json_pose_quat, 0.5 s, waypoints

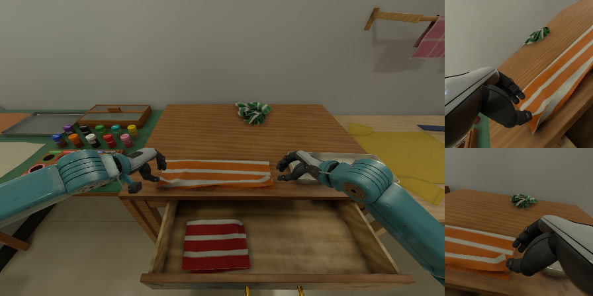R 517 -190 895, 18 54 -82, 97 -22 7, 24, tips 15 27 124, 21 66 125, 4 66 125. L 516 205 895, 18 -16 -97, -96 19 -21, 26, tips 15 -26 124, 21 -67 125, 4 -68 125. Base. Head 0 42. Camera 176 0 1309, 74 0 -67, 0 -100 0
{"right": {"position": [0.517, -0.190, 0.895], "rotation": [0.161, -0.738, -0.604, -0.254], "gripper": 0.024, "thumb": [0.015, 0.027, 0.124], "index": [0.021, 0.066, 0.125], "middle": [0.004, 0.066, 0.125]}, "left": {"position": [0.516, 0.205, 0.895], "rotation": [0.023, -0.624, 0.772, -0.120], "gripper": 0.026, "thumb": [0.015, -0.026, 0.124], "index": [0.021, -0.067, 0.125], "middle": [0.004, -0.068, 0.125]}, "base": [0.000, 0.000, 0.000], "head": [0.001, 0.734]}

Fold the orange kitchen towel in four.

{"right": {"position": [0.525, -0.173, 0.881], "rotation": [0.113, -0.905, -0.372, -0.170]}, "left": {"position": [0.514, 0.193, 0.878], "rotation": [0.005, -0.655, 0.754, -0.035]}}
